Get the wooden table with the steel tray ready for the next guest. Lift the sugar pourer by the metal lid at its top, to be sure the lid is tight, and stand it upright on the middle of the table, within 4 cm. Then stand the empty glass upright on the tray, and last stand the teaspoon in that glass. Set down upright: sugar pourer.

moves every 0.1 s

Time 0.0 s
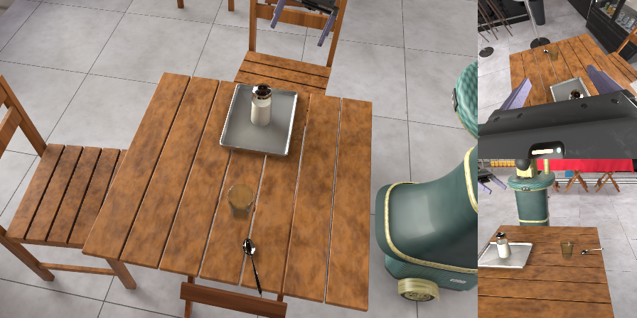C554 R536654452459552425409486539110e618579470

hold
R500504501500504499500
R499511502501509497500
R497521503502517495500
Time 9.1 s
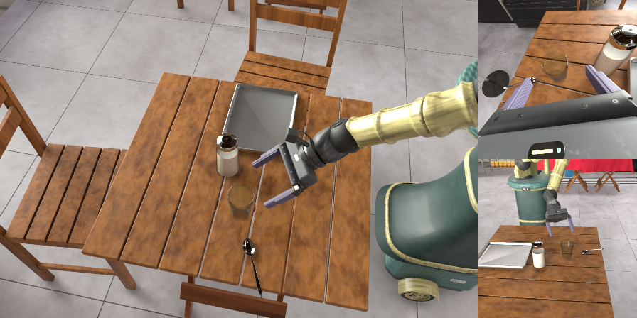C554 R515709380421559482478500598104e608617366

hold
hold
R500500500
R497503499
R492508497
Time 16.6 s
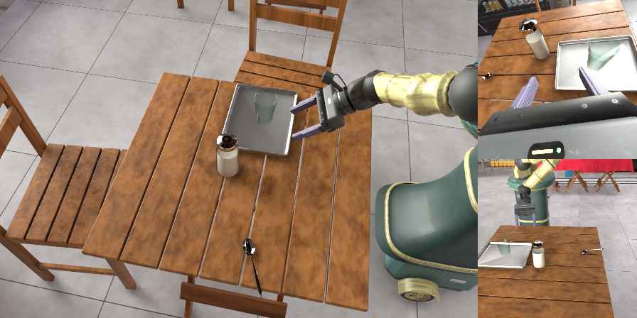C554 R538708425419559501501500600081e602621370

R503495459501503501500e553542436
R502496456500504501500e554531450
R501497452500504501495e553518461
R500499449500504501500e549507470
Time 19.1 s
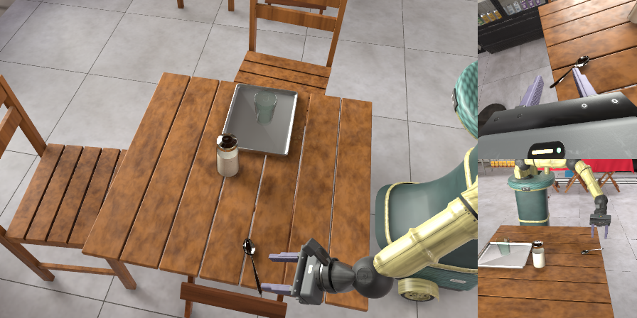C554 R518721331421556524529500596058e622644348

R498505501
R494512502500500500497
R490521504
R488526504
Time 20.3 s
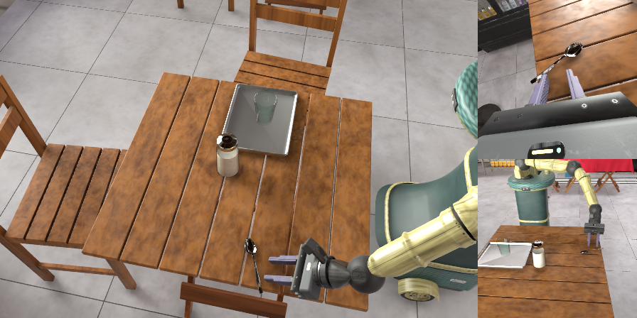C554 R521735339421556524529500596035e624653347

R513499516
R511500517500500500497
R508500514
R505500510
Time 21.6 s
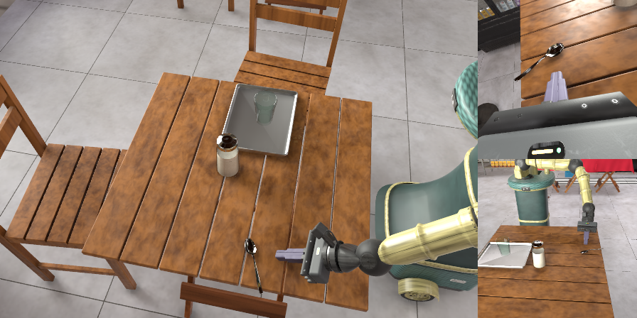C554 R526735347421556524529500596000e632651343

R500488500
R500479501
R500473500
R500476500
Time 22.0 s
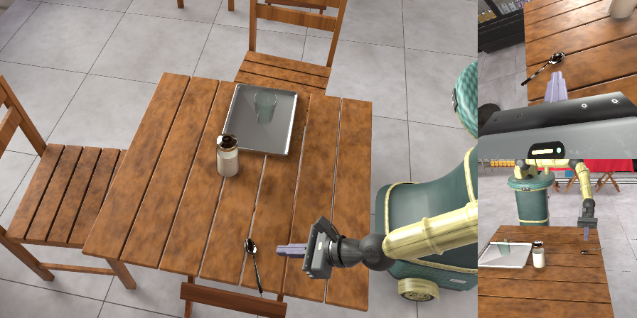C554 R526727347420556524529500596000e633644342

R500484500
hold
R501498500
hold
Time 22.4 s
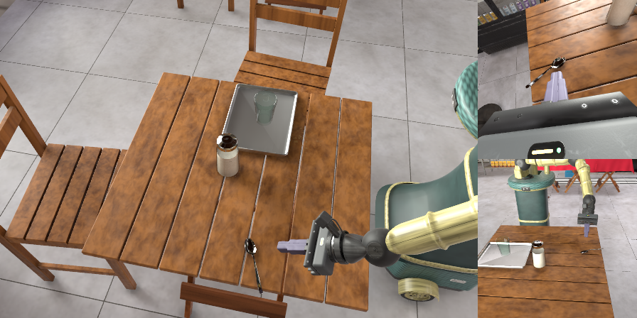C554 R526723347421556524529500596000e633640342

R500499500
hold
hold
R496501499500500500540
R491503498500500500540
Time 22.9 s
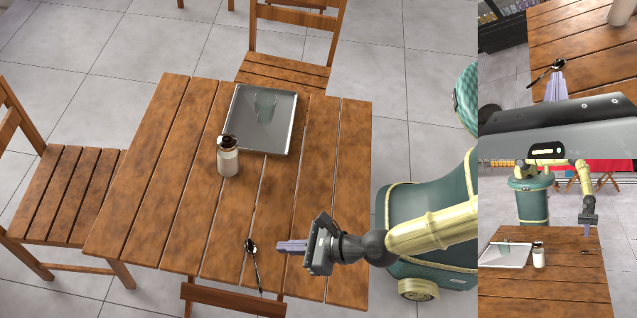C554 R525723346420556524529500596010e632640343

R485505498500501500540
R480507498500500500540
R478509497500500500540
R479510497500500500534
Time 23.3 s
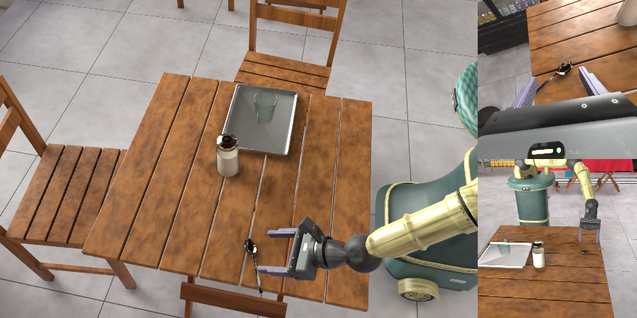C554 R516727345421556525530500595090e623644347

R483511497
R488514498
R492516499
R497516500500499500489
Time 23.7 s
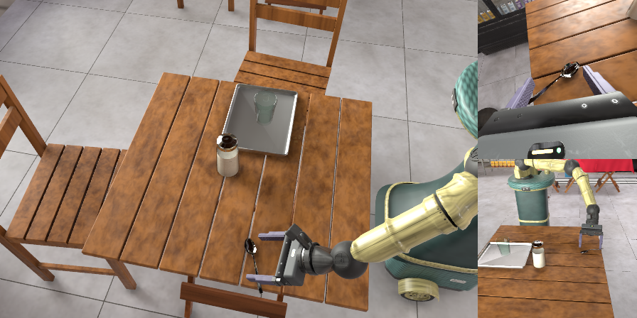C554 R511733345421556525530500596095e617651352

R504511499
R511506497500500500480
R515502497
R517500498500500500483e518498488
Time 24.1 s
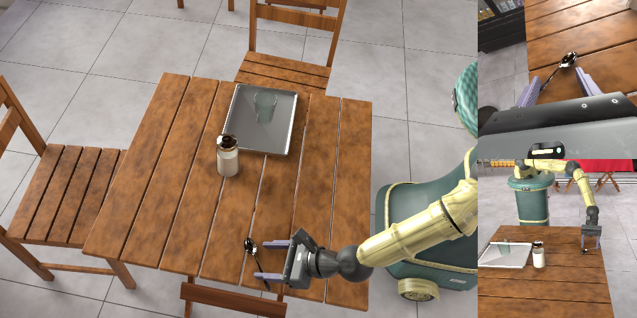C554 R516736344421556524529500596058e619653350

R518499500
R518499502500500500482
R516499506
R514500508500500500493
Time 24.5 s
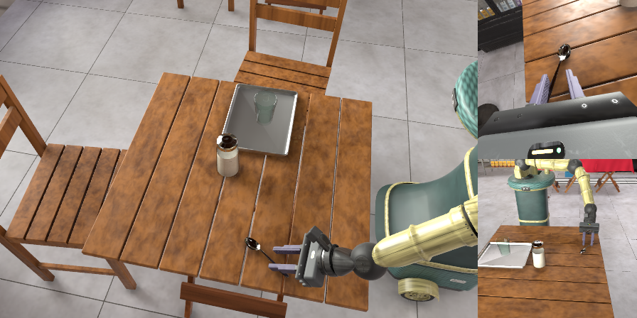C554 R524735345421556524529500596026e628652345

R511500507
R507500506
R503500503
R501500501
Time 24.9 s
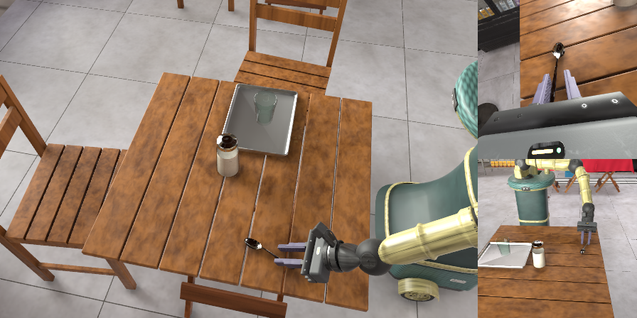C554 R526736347421556524529500596026e632651343

hold
R500500500500500500474
hold
hold
hold
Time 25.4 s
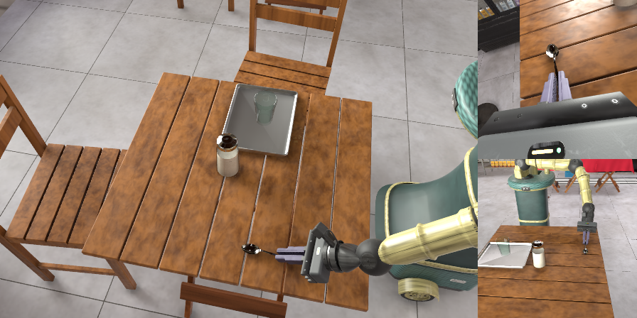C554 R526736347421556524529500596006e632652343

R500499500
R500494500
R500488501
R501479501
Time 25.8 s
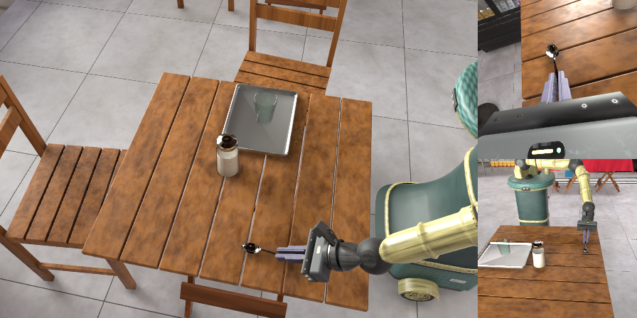C554 R526733347421556524529500596006e632649343

R501473500
R500476499
R500484500
R500492501
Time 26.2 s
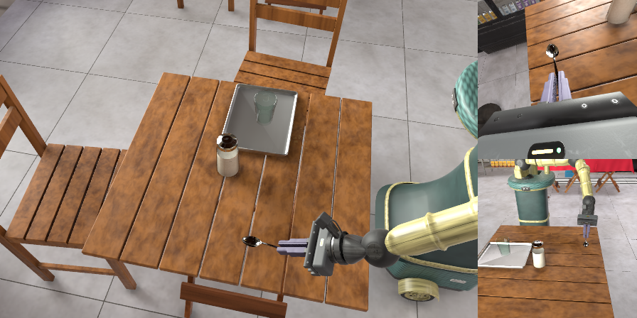C554 R526724347421556524529500596006e633641342

hold
hold
hold
R502497507495503501500
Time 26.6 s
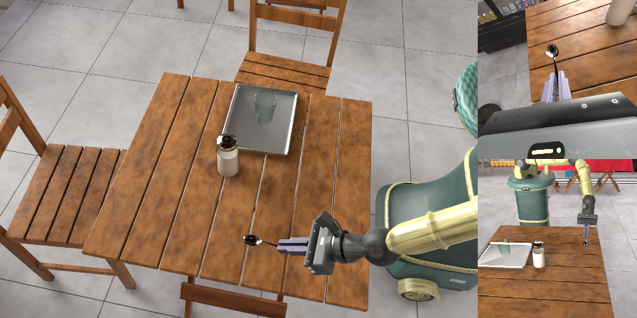C554 R526723347421556524529501596006e633640342

R505494517489507502500
R509490530481511502500
R512486540474515503500
R512483545471518503500
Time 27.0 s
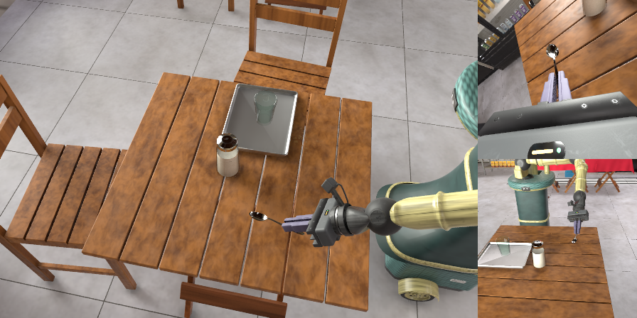C554 R530719361423560520546531583006e640639340

R512484546470519503500
R511485546470519502500
R510485546471520501500
R509485546472520500500
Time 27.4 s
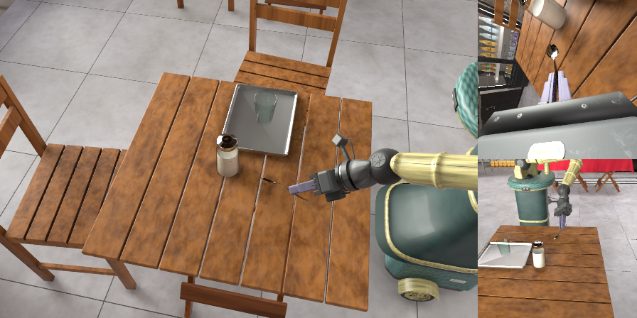C554 R535712381426566514564562545006e638631342

R508485547472521500500
R507485546472521500500
R506486545472521500500
R503485546472521501500
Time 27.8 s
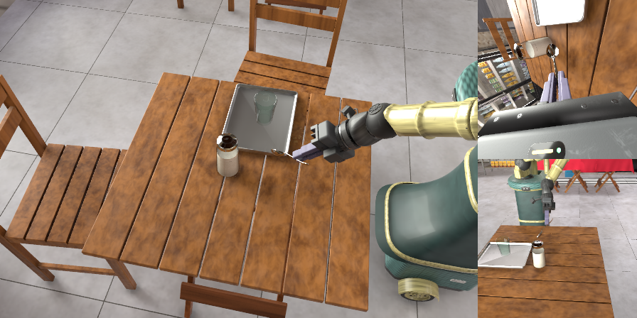C554 R538705401429570508569572494006e624613355

R501484546472521504500
R499483547472521505500
R497484545473521505500e468466562
R494485542475519504500e473467567
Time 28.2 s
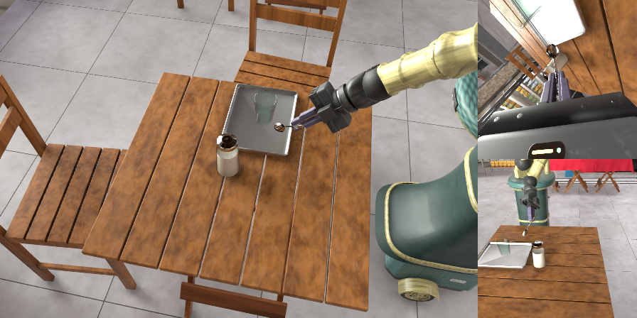C554 R537698421425566503554563445006e609598378

R493487538477516504500e479470570
R493488533478514503500e484472574
R493489530480513502500e491476573
R493490528482511502500e496480570
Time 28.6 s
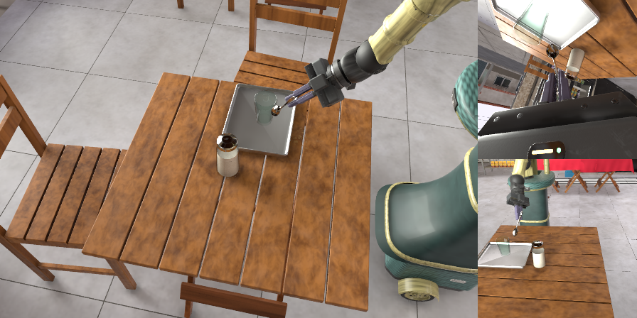C554 R533693436422563499537544418006e602586409

R493490526483511502500e501485570
R493490525483510501500e505488569
R494491525483510501500e508492568
R493491525483510502500e511496567
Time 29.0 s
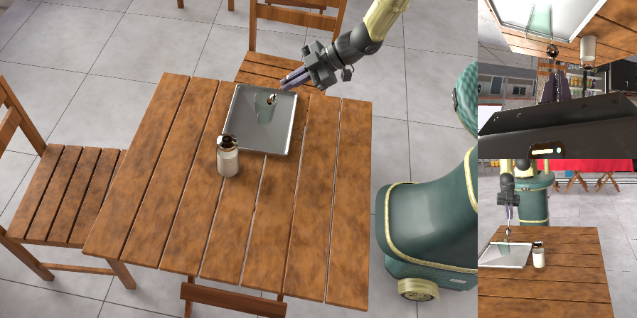C554 R530689447420560496521522405006e604580438

R493493525483510502500e513502566
R494497525483510501500e514508565
R495502520486507501500e510512552
R497507511493503501500e502512528
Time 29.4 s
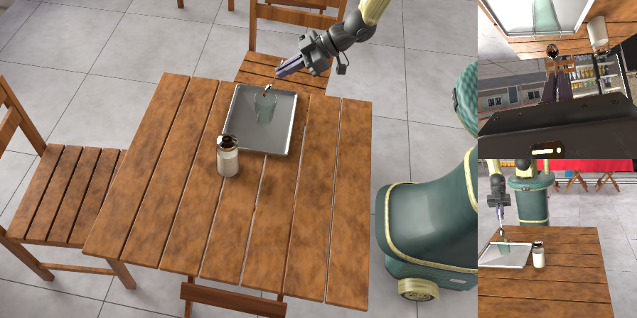C554 R528688457419558493509501400006e609583464

R500509503
hold
hold
hold
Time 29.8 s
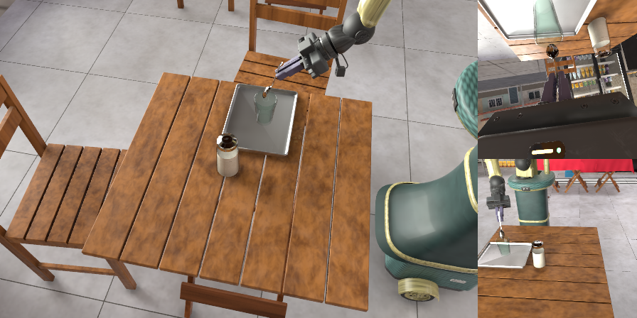C554 R528690457418557493509500400006e608585466

R500500500
R499501502
R498502504
R498510504
R499522502
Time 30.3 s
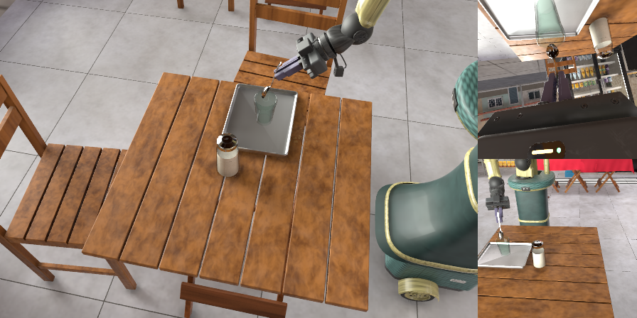C554 R527692458419558493509500400006e607587467

R500530500
R500531500
R501527500
R501521500
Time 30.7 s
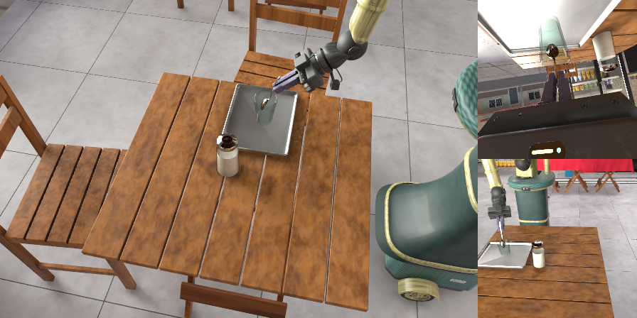C554 R527705458418557493509500400006e601598470

R500514500
R500509500
R501505500
hold
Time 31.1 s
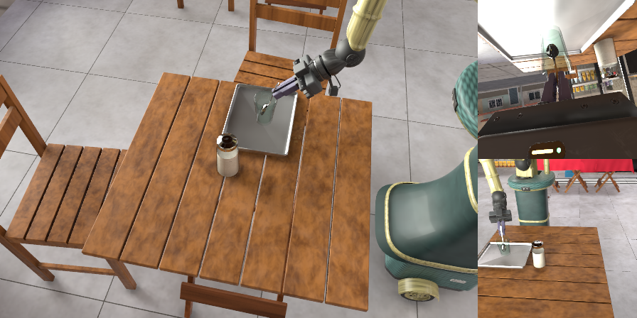C554 R527710458418557493509500400006e598602471

hold
hold
R500499499500500500529
hold
hold
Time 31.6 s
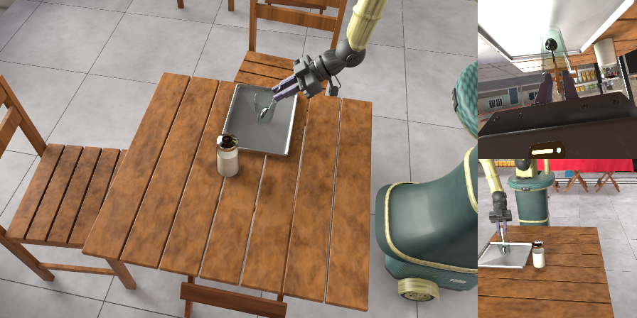C554 R527709458419558493509501400031e598602471

hold
R503497501500500500509
R508492501
R516484501499500500519
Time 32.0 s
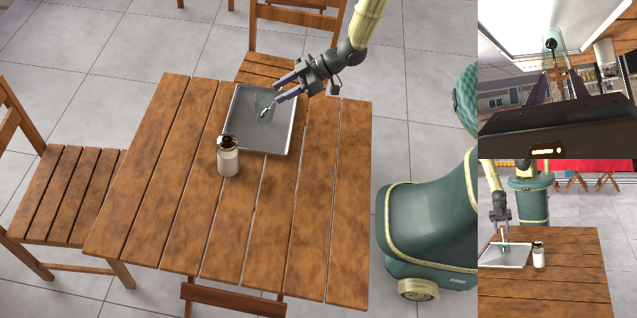C554 R529708458419558493509501400044e599600471

R524476502e518474499
R531469504500500500519
R535465503
R532468503500500500508
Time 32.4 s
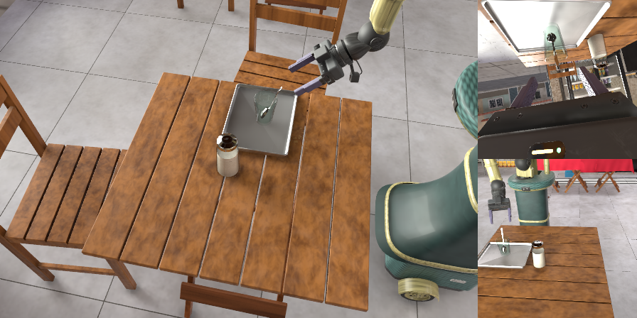C554 R541696459419558493509500400082e610587470

R524476503
R514486501
R506494500
hold
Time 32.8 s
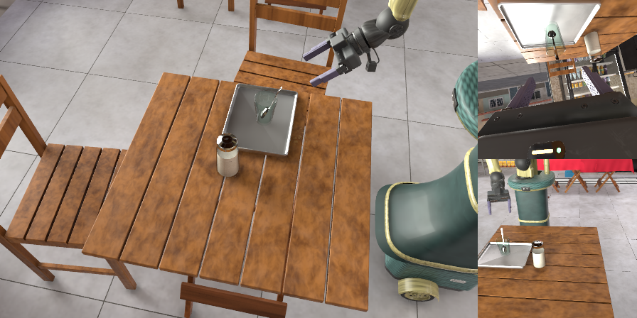C554 R548689460419558493509500400090e617579470

hold
R493500495500498500500
R486500489500495500505
R475500480500491499500
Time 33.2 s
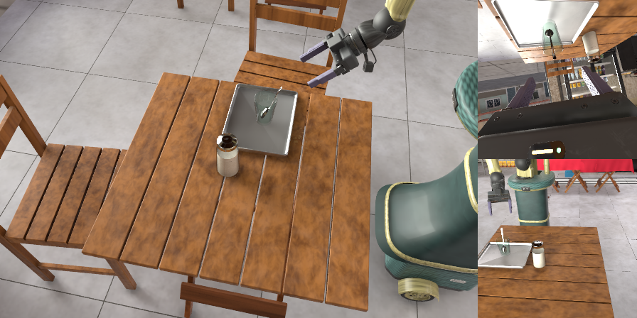C554 R546689458419558491511500401090e616580470

R467500472500489499508e491511505
R462501468500487500500e488516509
R462501468500486500505e488521514
R463502467500484500500e488527521
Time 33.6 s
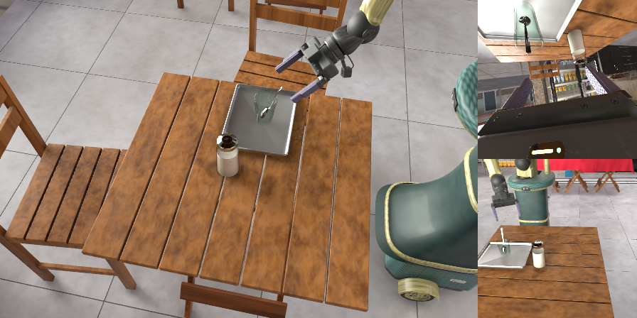C554 R530689444423558475531500405105e611587473

R465504467499485501500e486532522
R466507467499489501500e480529506
R466510465e474523487
R468513464500498500500e471520475
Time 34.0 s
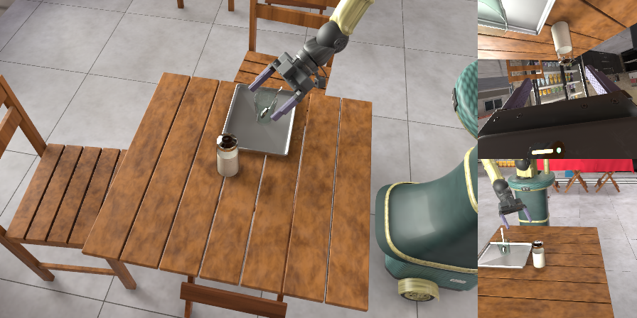C554 R514692430427558463546500411105e602599475

R472514467e473517471
R480512476e480514476
R488508484e488509484
R495504493e494505492
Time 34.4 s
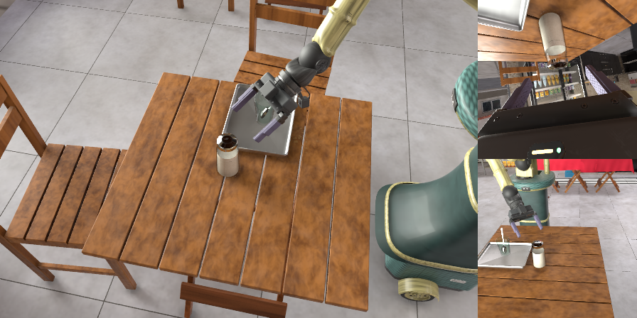C554 R505697419428558462546499411105e594605465

hold
hold
R500499500
R499500500501500500495
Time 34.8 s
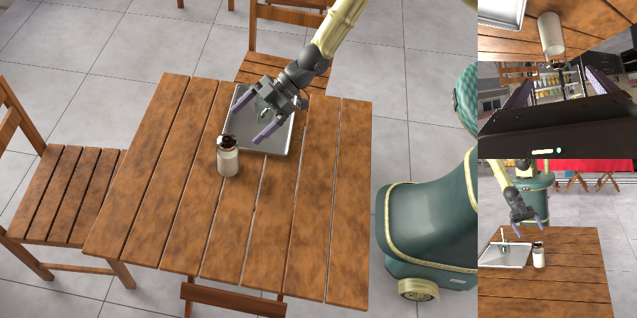C554 R505697418428558462546500411105e593605465

R495504497
R490508494500500500489
R483514491
R478518488
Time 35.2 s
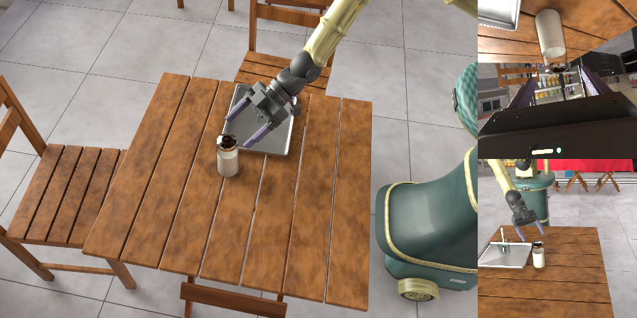C554 R499702415428558462546500411088e590610462

R478518487
R482515490
R488510494
R493506496
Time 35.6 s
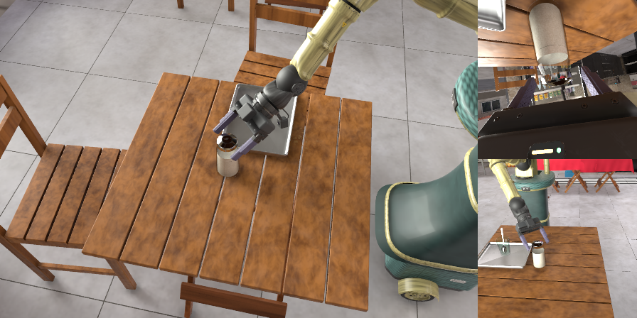C554 R492708412428558462546500411088e585619458

R497502498
hold
hold
R500500500500500500460
R500500500500500500460
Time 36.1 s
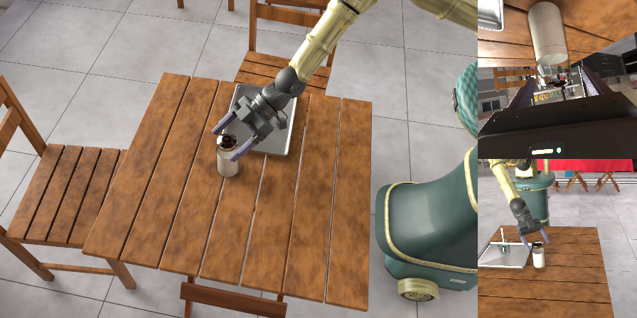C554 R491708411428558462546500411082e584620458

R500499500500500500460
R500499500500500501460
R500499500500500500490
R500500500500500500490
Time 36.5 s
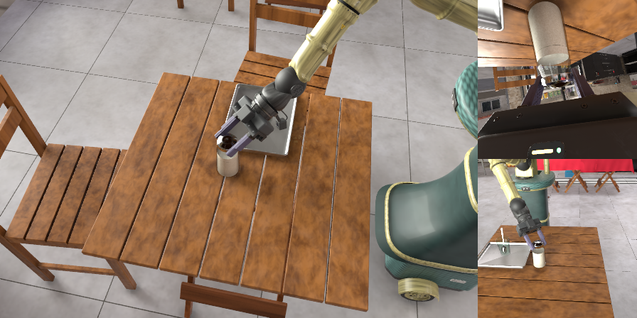C554 R491708411428558462546500411054e584620458

R500497500500500500490
R500491500
R500486500
R501484500500500501500
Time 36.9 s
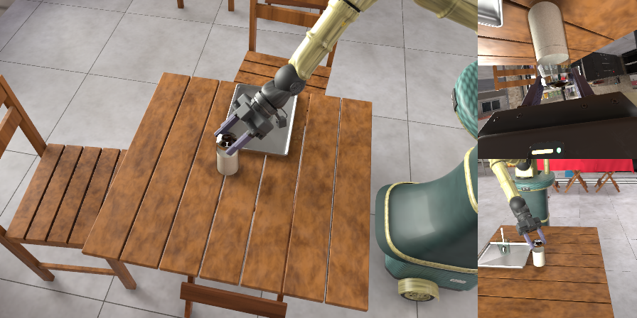C554 R491706411428558462546500411054e585618458

R501487500
hold
hold
hold
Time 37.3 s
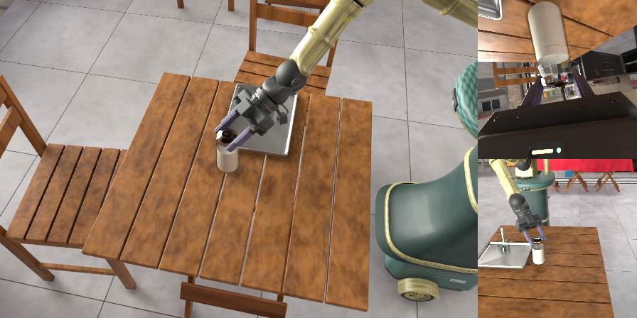C554 R491703411428558462546500411054e586616458

R506499501
R514499501
R523501502
R528502502
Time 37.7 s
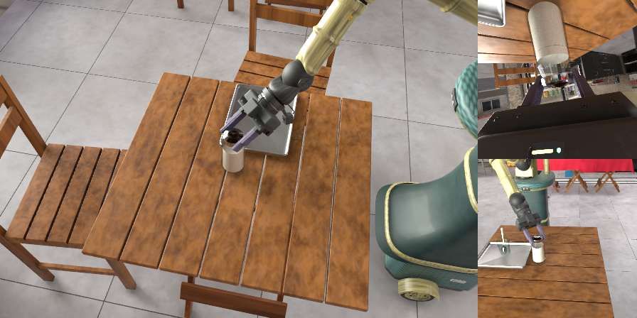C554 R496703412427558462546500411054e587613458

R523507502
R514511501
R506510500
R502506500
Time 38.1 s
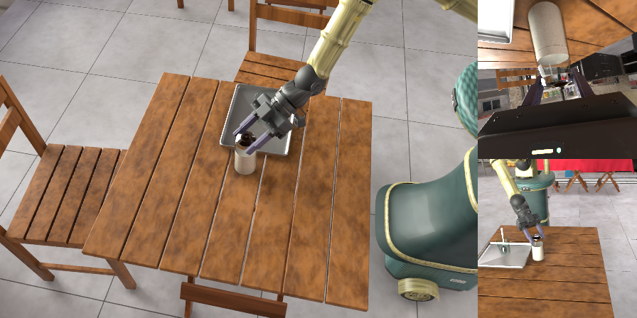C554 R503708412427558462546500411054e588612459

R501502500
hold
hold
R501500500500500500531
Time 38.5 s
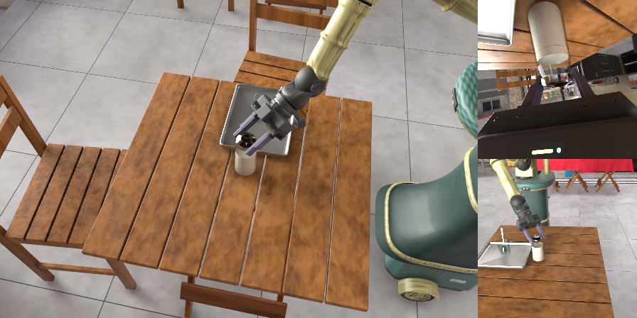C554 R503708412427558462546500411054e587613459

hold
hold
hold
R502498501
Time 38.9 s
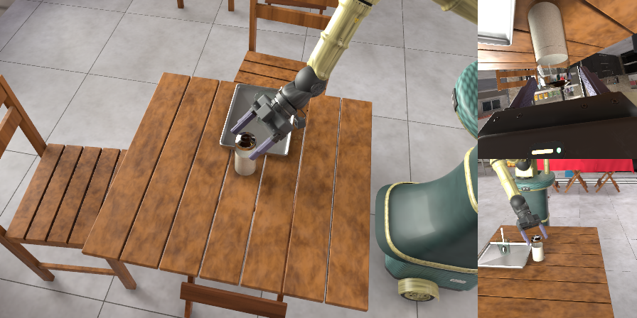C554 R503708412427558462546500411085e587613459

R506494503
R512487507500500500505
R519480510
R524474513
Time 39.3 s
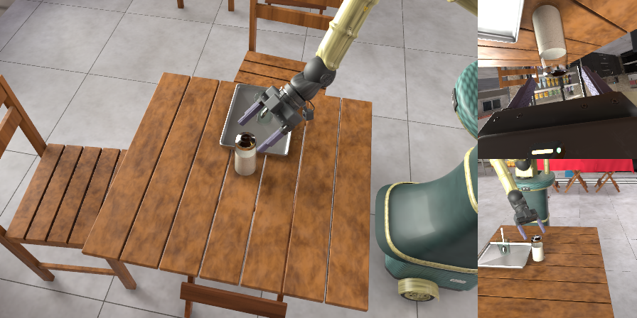C554 R510702415427558462546500411090e591607461

R526468513
R525464513
R525463514
R522467512
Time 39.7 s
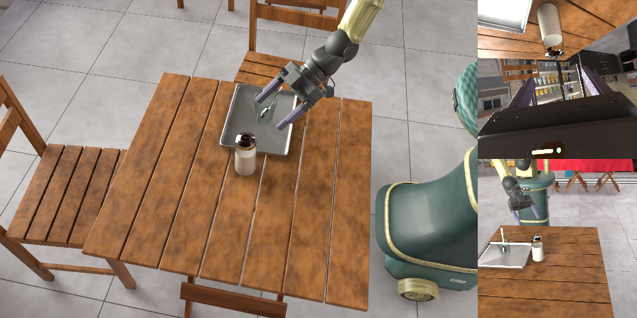C554 R521687421427558463546500411090e603592466

R516477508
R508487504
R503495501
hold
